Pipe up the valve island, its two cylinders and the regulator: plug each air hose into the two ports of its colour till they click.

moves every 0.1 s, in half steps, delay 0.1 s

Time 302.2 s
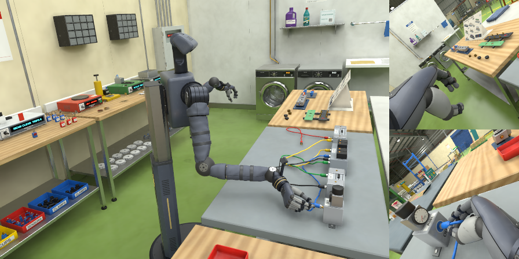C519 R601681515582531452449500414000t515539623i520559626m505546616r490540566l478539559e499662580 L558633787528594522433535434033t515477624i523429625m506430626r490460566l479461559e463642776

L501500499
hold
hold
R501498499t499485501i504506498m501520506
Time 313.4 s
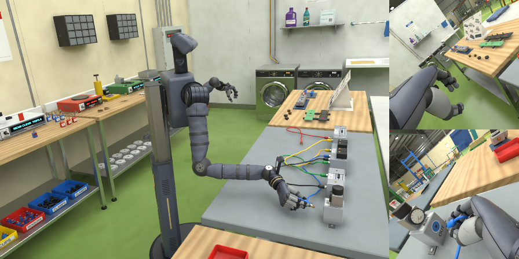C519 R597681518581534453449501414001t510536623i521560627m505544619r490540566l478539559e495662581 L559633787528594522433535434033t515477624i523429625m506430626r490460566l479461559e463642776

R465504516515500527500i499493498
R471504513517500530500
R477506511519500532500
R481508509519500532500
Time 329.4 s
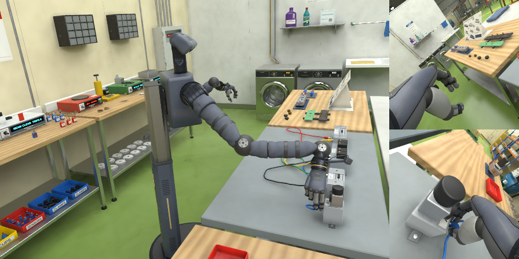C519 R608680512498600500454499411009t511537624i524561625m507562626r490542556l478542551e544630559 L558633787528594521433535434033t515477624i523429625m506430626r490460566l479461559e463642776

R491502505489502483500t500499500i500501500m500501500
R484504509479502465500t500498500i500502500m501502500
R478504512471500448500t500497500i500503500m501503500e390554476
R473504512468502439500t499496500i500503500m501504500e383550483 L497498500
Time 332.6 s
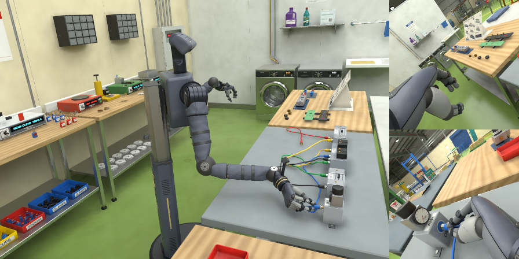C519 R602681515581532451448500414000t510537624i522543623m505557626r490540564l478539558e501661577 L557633788528593521433535434033t515477624i523429625m506430626r490460566l479461559e463642776

R539498480
R539498480
hold
hold
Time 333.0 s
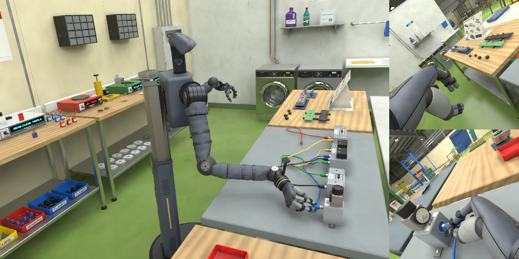C519 R603681515581532451448500415000t509536625i522542623m505558626r490540564l478539558e502661577 L557633788529593521433535434033t515477624i523429625m506430626r490460566l479461559e463642776

R533498483
R513498493t504515496i501502501m500487495r500500499l501500499
R509496495t504517495i501502501m500487495
R512494492t504518495m500486495
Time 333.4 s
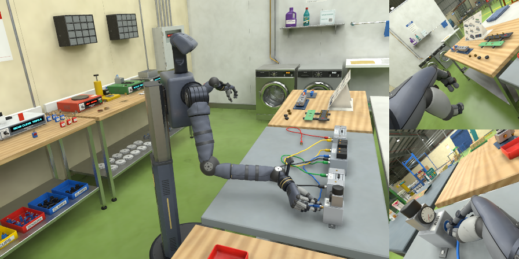C519 R607680513581531451449500414001t513535625i522542623m506560628r490541563l479539557e504660577 L558633787528594521433535434033t515477624i523429625m506430626r490460566l479461559e463642776

R512494492t504520494i500499500m499486494
R513494491
Rt504522492i499499499m498486493r500500499l500500499
R514494492t504524492i499498499m499485493
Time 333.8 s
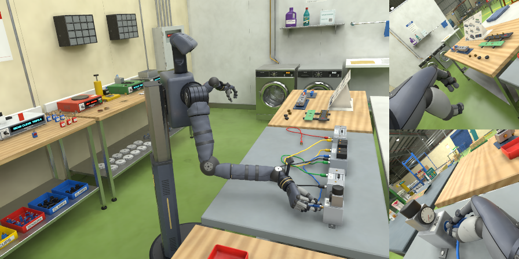C519 R607680513581532451449500414001t513534626i522542623m506558628r490541563l479539557e505660576 L558633787528594521433535434033t515477624i523429625m506430626r490460566l479461559e463642776

hold
R514494492t505526491i499497499m500484493
hold
R514494492t505528490i499496498m498483492
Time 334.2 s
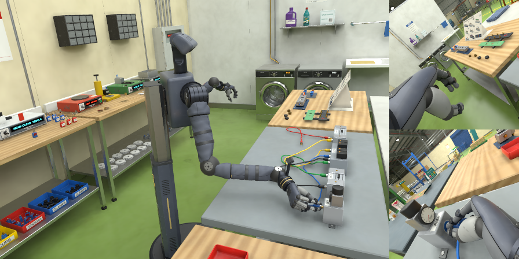C519 R607680513581532451449500414001t512534626i522542623m508558628r490542562l479539556e505660576 L558633787528594521433535434033t515477624i523429625m506430626r490460566l479461559e463642776

hold
R507498496t504520493i501503501m498489494r500499501
R501502499t503505497i502513503m500499496r500500502l500500502
R500504500t503495499i502521503m501506497
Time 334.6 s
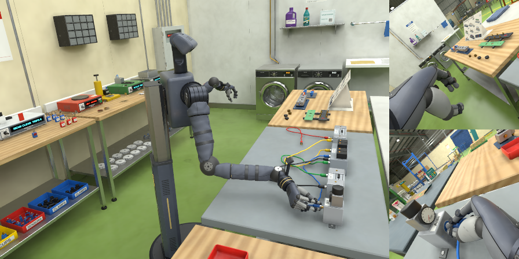C519 R607680513582531452449500414001t513535625i523543623m506559628r490541562l479539556e505660576 L558633787528594521433535434033t515477624i523429625m506430626r490460566l479461559e463642776

R499502501t501493499i502521502m500506497r500500502
R500502500t500493500i502518501m500506499r500500503l500500502
R503502500t500496500i499507500r500499503
R499502501500496500500t500499500i499501500m500501500r500499503
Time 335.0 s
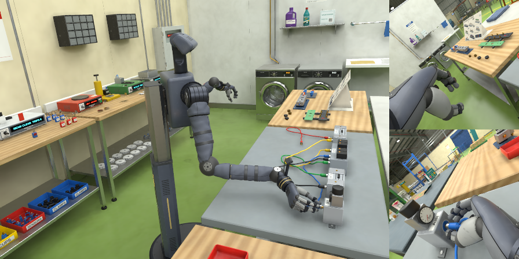C519 R606681513582531451449500414023t515528624i525567625m506566625r490542564l478539559e504660577 L558633787528594522433535434033t515477624i523429625m506430626r490460566l479461559e463642776

R493500504500492500500m500499500r500498503e477502502
R484500504501486499500e466504504
R480500505500482497500e456502503
R476500506499482499500r500500499e452500498
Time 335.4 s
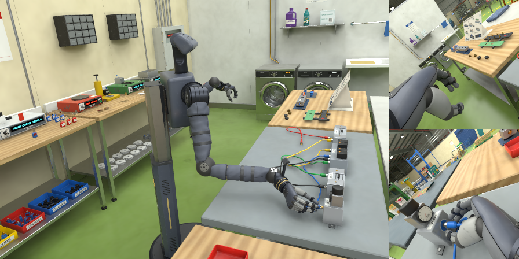C519 R604681514585531458456500410023t515528624i524566625m506566625r490540568l478539559e499661577 L559633787528594522433535434033t515477624i523429625m506430626r490460566l479461559e463642776

R477502508500482500500e455500498
R480502505500484500500e462500500
R486500502500486500500e470498500
R493500501500492500500m500500501
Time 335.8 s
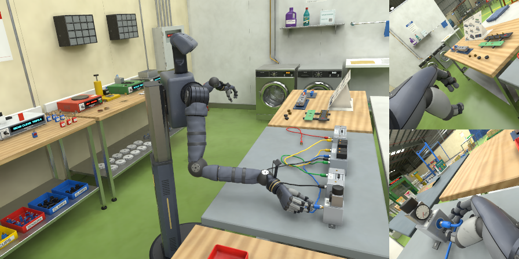C519 R600681516590530469467500406023t515528624i524566625m506566625r490540567l478539559e490661577 L558633787528594522433535434033t515477624i523429625m506430626r490460566l479461559e463642776

hold
hold
hold
R500502500t500505500i500495500m500493499e501502507
R500502497499498501500e504506513
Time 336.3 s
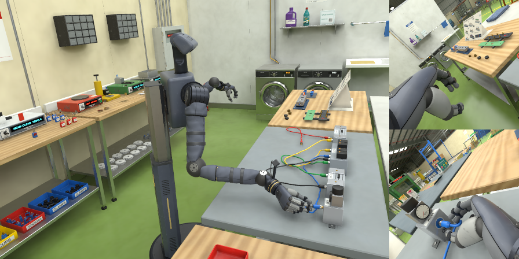C519 R599681516591530471469500405023t515528624i524566625m506566626r490540567l478539559e488661577 L559633787528594522433535434033t515477624i523429625m506430626r490460566l479461559e463642776

R503502497t500505500i500495500m500494499e505506514
Rt500504500i500495500m500494500e508506514
R504500499t500504500i500495500m500495500e509506516
Rt500504500i500495500m500495500e509506516
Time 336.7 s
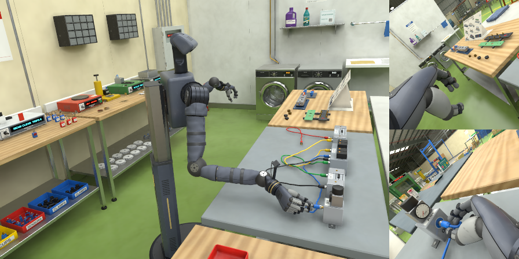C519 R600682516591531472470499405011t515533624i524560625m506559625r490540567l478539559e489662580 L559633787528594522433535434033t515477624i523429625m506430626r490460566l479461559e463642776

R503498497t500505500i500495500m500494500e511506515
R506496497t500505500i500495500m500494500e511504512
R509498495t500505500i500494500m500494500e513502505
R513496493t500502499i500494499m500493499
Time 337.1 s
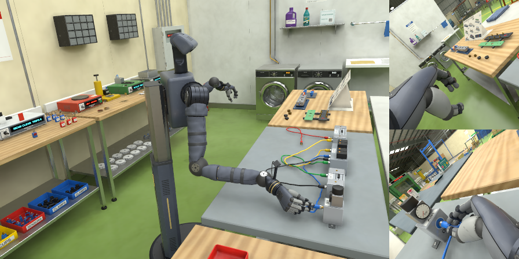C519 R600682515591531471470499405002t515537625i524554626m507554626r490540567l478539559e491663583 L558633787528594522433535434033t515477624i523429625m506430626r490460566l479461559e463642776

R516494493t501505499i500496499m500496498
R520494492t501513496i498496498m499493496r500501498
Rl501500499
Rr500501498
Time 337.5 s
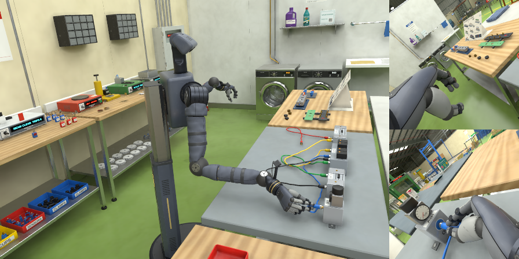C519 R600681514590532471470500405000t514536625i524548625m507552626r490540566l478539559e492663583 L558633787528594521433535434033t515477624i523429625m506430626r490460566l479461559e463642776

hold
Rr500500499l500500499
hold
R519494494
R520494492
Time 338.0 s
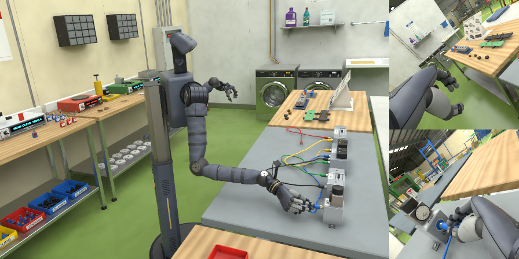C519 R600681514590532471470500405000t514536625i523549625m506552626r490541564l479539558e492663583 L558633787528594521433535434033t515477624i523429625m506430626r490460566l479461559e463642776

R526494490
R533494488
R537494487
R543494487
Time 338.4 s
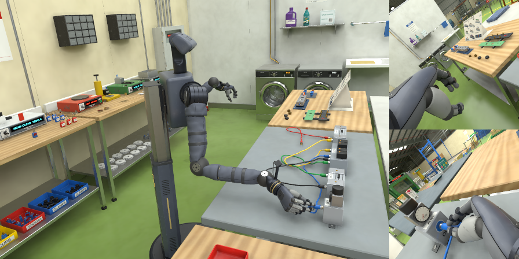C519 R601681513590532471469500405000t513536625i523549625m506553626r490541564l479539558e493663582 L558633787528593521433535434033t515477624i523429625m506430626r490460566l479461559e463642776

R540498487
R540498487
R540498487
hold
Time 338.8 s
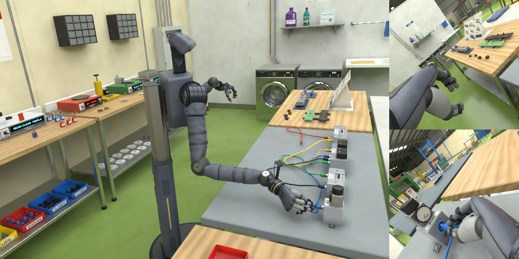C519 R602681513590532471469500405000t513536625i523548624m506553626r490541564l479539558e495662582 L557633788529593521433535434033t515477624i523429625m506430626r490460566l479461559e463642776

hold
R531498493
R520498498
R511500503
R503500509
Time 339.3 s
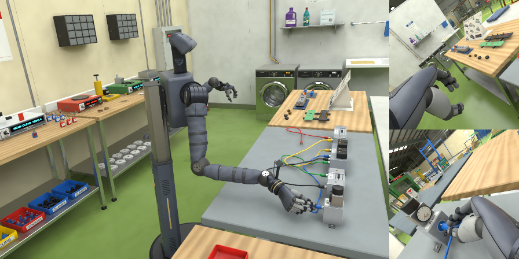C519 R602681513590532471470500405000t513536625i523549625m506554627r490541564l479539558e494663582 L558633787528593521433535434033t515477624i523429625m506430626r490460566l479461559e463642776

R498500510
R500500508
R498500507
R498500504 L501500501
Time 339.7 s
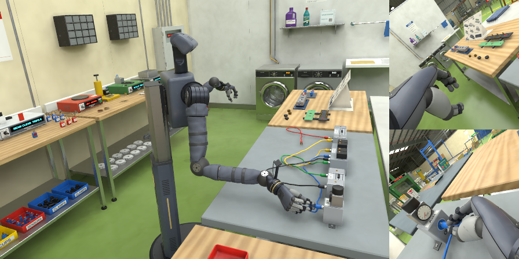C519 R601681514591531471470499405000t514539625i523549625m507555628r490541564l479539558e492663584 L558633787528594522433535434033t515477624i523429625m506430626r490460566l479461559e463642776

hold
hold
R499496501507500513500i500498499m499491496e494490470
R499492499513500529500t501503499i501503501m500497497
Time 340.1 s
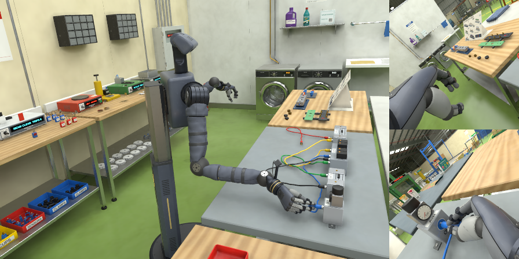C519 R601681515590532471470500405000t515539625i523549625m507555628r490541564l479539558e492663584 L559633787528594522433535434033t515477624i523429625m506430626r490460566l479461559e463642776

R499488499520500545500t501493500i502514502m500508498r500500501l500500501
R496486501521498549500t501485500i501520501m500515498r500500502l500500502
R494478508511494536500t499485500i500518500m500516499
R491470517498490521500m499513499e490484469 L497500500
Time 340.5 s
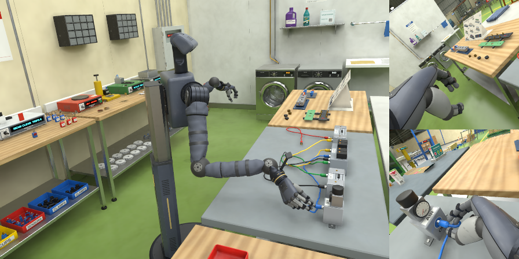C519 R600679515576561478470503405019t515530625i524563626m507564625r490540565l479539559e493658572 L559633787528594522433535434033t515477624i523429625m506430626r490460566l479461559e463642776

R489452538484480518500t500496500e473482471
R489436559474472522500m500501500e466478466
R495430571469466523500m500498501e473474462
R503436577472464523500e486474461
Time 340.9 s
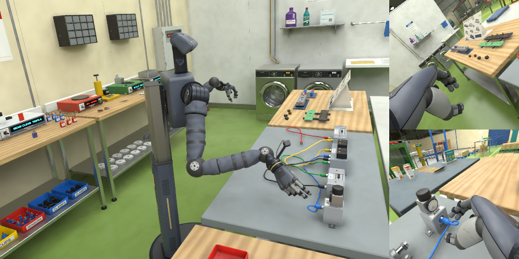C519 R597668524569569481487486402033t515523625i524570626m506573625r490541566l479539560e489654565 L558633787528594522433535434033t515477624i523429625m506430626r490460566l479461559e463642776

R513442581472464523500m500498500e500472459
R518446581474462522500e516468458
R528448580475460523500e531466457
R537450578477460522500e550464456
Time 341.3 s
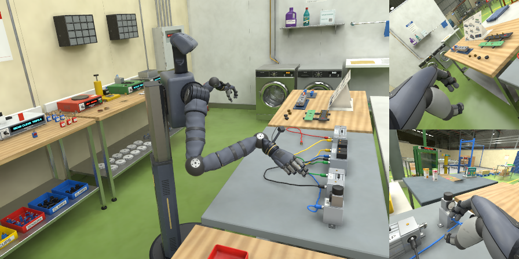C519 R600656542562577484518467407032t515523625i524571626m506571625r490541566l479539560e489648556 L559633787528594522433535434033t515477624i523429625m506430626r490460566l479461559e463642776

R547452577478460520500e562462458
R551456575479460522500e572460463
R551456575481460521500e575456469
R545458578482458519500
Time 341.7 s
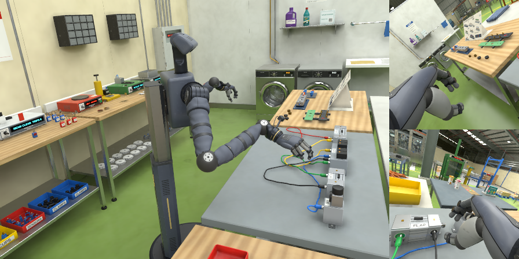C519 R610646559552584487550458424032t515523625i524571626m506571625r490541566l479539560e502640548 L559633787528594522433535434033t515477624i523429625m506430626r490460566l479461559e463642776

R531458583482456519500
R513460587484456521500
R490464589485454519500e542458483
R472468584487454518500e526458481
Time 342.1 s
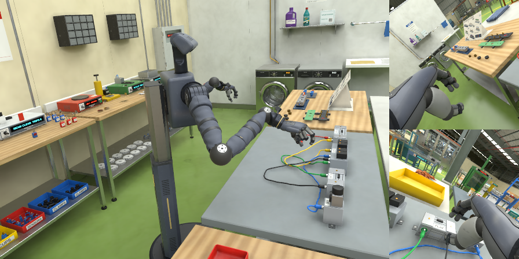C519 R615638577542590491576459450032t515523625i524571626m506571625r490541566l479539560e516631544 L559633787528594522433535434033t515477624i523429625m506430626r490460566l479461559e463642776

R465476562490462515500e513466482
R470486539494474511500e503476486
R482494519498486504500 L500500500
hold
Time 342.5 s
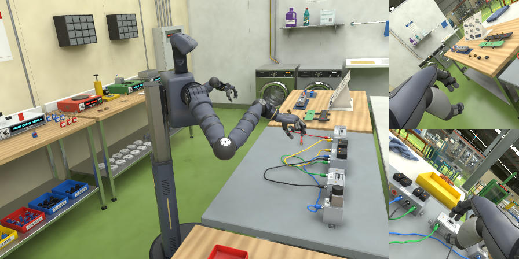C519 R608634589535593494590464474032t515523625i524571626m506571625r490541566l479539560e520624540 L558633787528594522433535434033t515477624i523429625m506430626r490460566l479461559e463642776

R500500500501500501500
hold
hold
hold
B500500506
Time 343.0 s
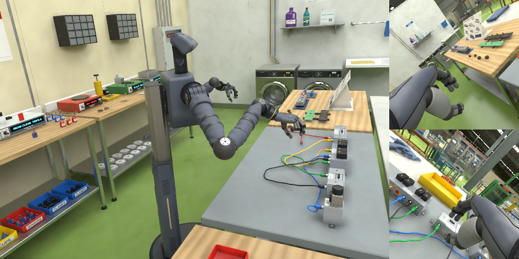C519 R608633590535594494590465474032t515523625i524571626m506571625r490541566l479539560e520623540 L559633787528594522433535434033t515477624i523429625m506430626r490460566l479461559e463642776

B500500516
B500500528
R500500503 L497500503 B500500539
R501500504 B500500549
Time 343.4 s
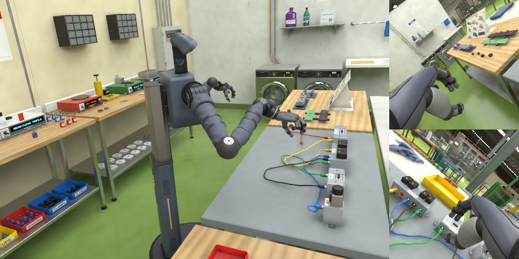C519 R611634595535594496591465478032t515523625i524571626m506571625r490541566l479539560e525623542 L553633791527594523436535432033t515477624i523429625m506430626r490460566l479461559e458642776

L497500503 B500500558
B500500565
R499500501 B500500571
L499500501 B500500575
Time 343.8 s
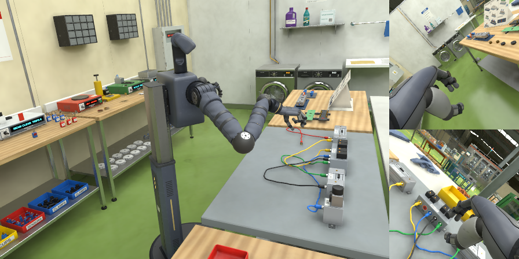C519 R620634621535594502593465493032t515523625i524571626m506571625r490541566l479539560e544624554 L529633804523594527449535422033t515477624i523429625m506430626r490460566l479461559e438642773

B500500578
B500500579
B500500578
B500500575
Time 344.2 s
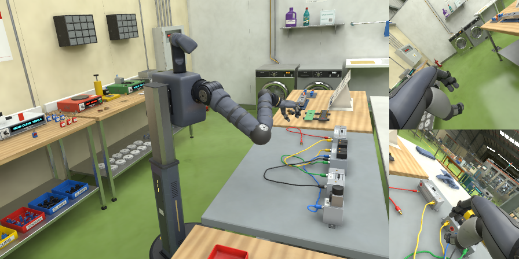C519 R624634658534594510592465515032t515523625i524571626m506571625r490541566l479539560e566624575 L494633815516594531468535412033t515477624i523429625m506430626r490460566l479461559e412642764

B500500570
B500500564
B500500557
L501500499 B500500549
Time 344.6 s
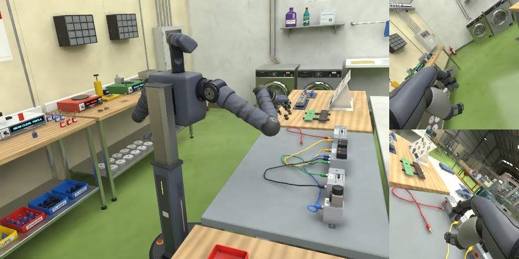C519 R620634692531594517587465535032t515523625i524571626m506571625r490541566l479539560e581624599 L459633818509594534487535407033t515477624i523429625m506430626r490460566l479461559e391642750

B500500539
R501500499 B500500528
L503498500 B500500516
R502500496 L506498500 B502500505
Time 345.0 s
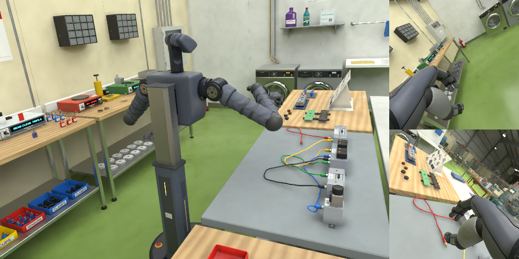C519 R615634711529594520582465545032t515523625i524571626m506571625r490541566l479539560e588624613 L440634816505594535499535406033t515477624i523429625m506430626r490460566l479461559e380642740

R502500496 B510500500
B523500499
B537500500
L504506510 B548500500
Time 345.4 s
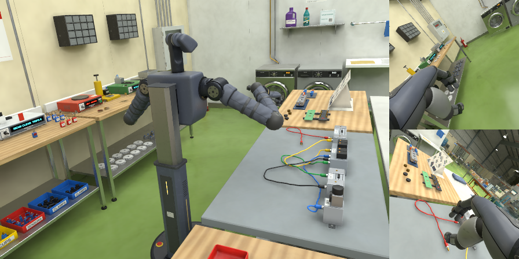C519 R616633715529593521582465546032t515523625i524571626m506571625r490541566l479539560e590624618 L441632818505593536500536407033t515477624i523429625m506430626r490460566l479461559e382642744

B556500501
B560500501
B559500501
B555500500
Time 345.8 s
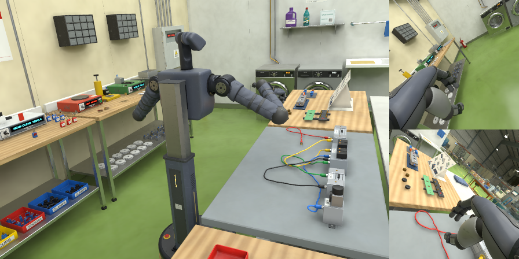C519 R628634736528594521582465546032t515523625i524571626m506571625r490541566l479539560e602624638 L453633839504594535500535406033t515477624i523429625m506430626r490460566l479461559e394642763

B548500500
B537500500
B524500500
hold
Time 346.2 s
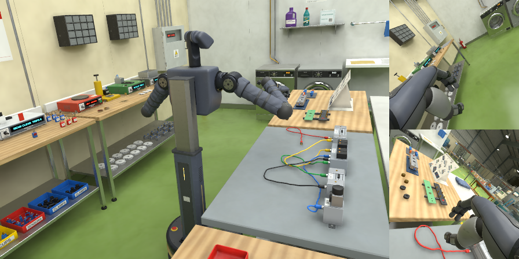C519 R639634755528594520582465546032t515523625i524571626m506571625r490541566l479539560e613624656 L464634858504594535500535406033t515477624i523429625m506430626r490460566l479461559e405642782

B501500498
B499500493
B500500487
B500500482
